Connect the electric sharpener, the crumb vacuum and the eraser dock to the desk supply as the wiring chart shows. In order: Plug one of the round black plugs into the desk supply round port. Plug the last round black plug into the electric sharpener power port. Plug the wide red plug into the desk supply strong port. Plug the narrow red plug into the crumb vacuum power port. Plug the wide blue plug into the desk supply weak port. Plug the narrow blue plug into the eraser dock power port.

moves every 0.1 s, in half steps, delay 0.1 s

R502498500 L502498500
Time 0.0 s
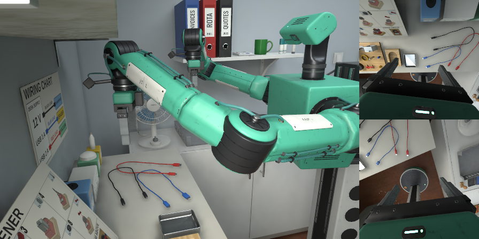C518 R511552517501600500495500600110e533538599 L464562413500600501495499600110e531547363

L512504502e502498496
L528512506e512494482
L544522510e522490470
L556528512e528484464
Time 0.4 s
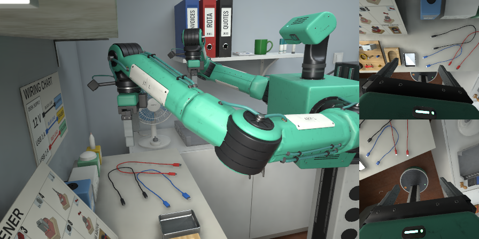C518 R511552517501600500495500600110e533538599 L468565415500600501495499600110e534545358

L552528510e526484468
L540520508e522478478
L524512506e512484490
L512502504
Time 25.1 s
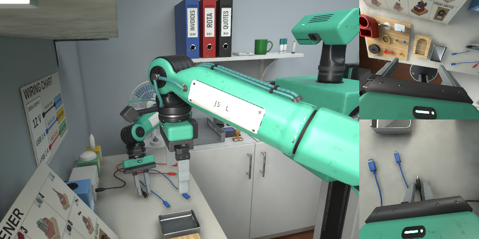C518 R464632444518591462410500456022e505563542 L497570370500600501475499597110e571541320

R502498500
R502498502
hold
hold
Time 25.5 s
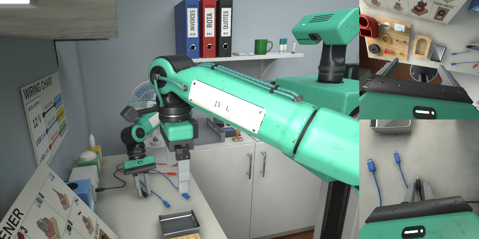C518 R464632444519591462410500456022e505563542 L497570370500600501475499597110e571541320

hold
hold
R502498502500500500478
hold
hold
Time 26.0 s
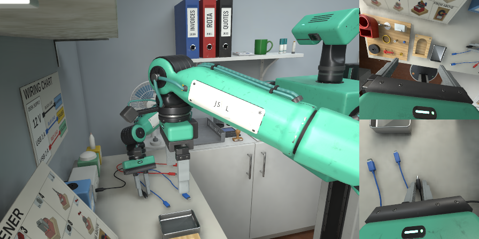C518 R464632444519591462410500456010e505563542 L497570370500600501475499597110e571541320

hold
hold
hold
hold
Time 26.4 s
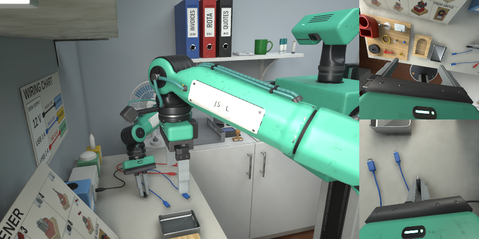C518 R464632444519591462410500456010e505563542 L497570370500600501475499597110e571541320

R502482500
R502460500
R498444494502512500500
R496440488504530500500
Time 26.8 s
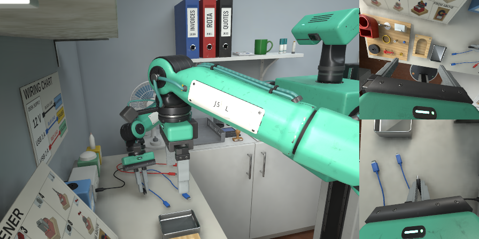C518 R463625444517591462409500459010e505560542 L497570370500600501475499597110e571541320

R492454480506548502500e500454492
R490478474508560502500e498454480
R488494472508566500500e496466472
R486502472506568498500e496474468
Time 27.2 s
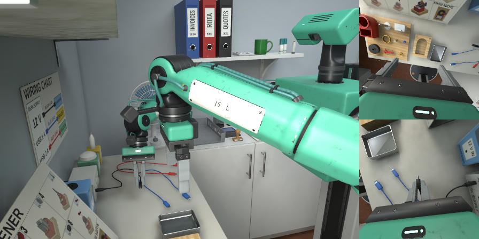C518 R461619438500593464400500500010e505550540 L497569370500600501475499597110e571541320

R486502474502568498500e496470464
R488502476502568498500e498466460
R488500476500568500500
R488502476498568500500
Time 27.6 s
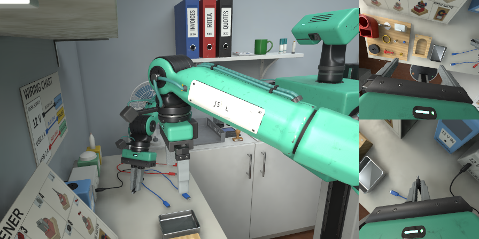C518 R457620433483594470413500549010e504543532 L497570370500600501475499597110e571541320

R488500476496570502500
R488502478496570504500e500474442
R482502476496568506500e502476434
R470506474496564506500e500494426
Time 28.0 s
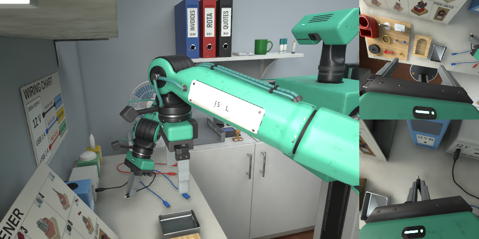C518 R453620427466592480449499586010e505537520 L497569370500600501475499597110e571541320

R446510474496552506500e498516426
R424514474498536506500e496538426
R428512480498520504500e496542440
R448508488e498534460
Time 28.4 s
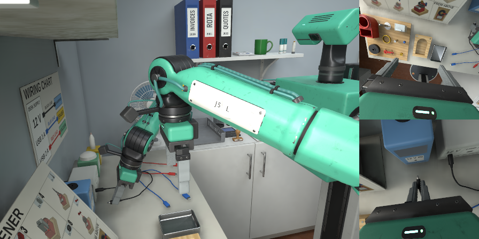C518 R439623422458590490476500597010e504542506 L497570370500600501475499597110e571541320

R472502496
hold
hold
hold
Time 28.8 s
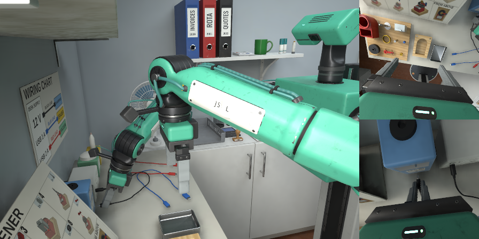C518 R436623421457590489476500597010e504544504 L497569370500600501475499597110e571541320

hold
R500498500
R496496500
R494496500
R494496500
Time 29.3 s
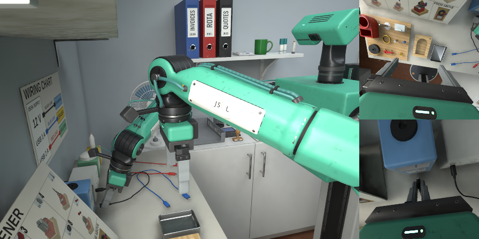C518 R435623420458590489476500597010e504544503 L497570370500600501475499597110e571541320

R494498500
R494498500
R492498500
R492498500
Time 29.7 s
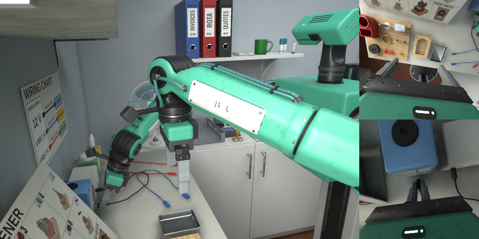C518 R433623420458590489476500597010e504546502 L497570370500600501475499597110e571541320

R492498500
R490498500
R488498498
R486498498
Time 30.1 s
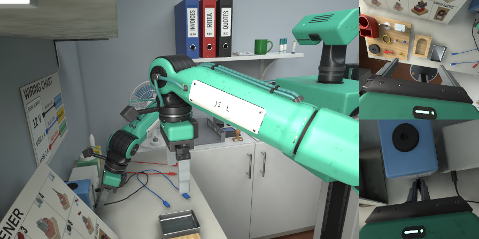C518 R431623419458590490476500597010e504547500 L497569370499600501475499597110e571541320

R484498498
R482498498
R502498502500500500500
hold
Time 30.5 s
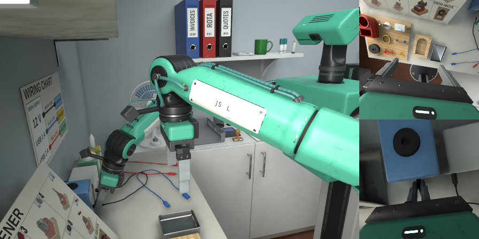C518 R430623419459591490476500597010e504548499 L498569370499600501475499597110e571541320

R502498502500500502500
hold
R500498502
hold
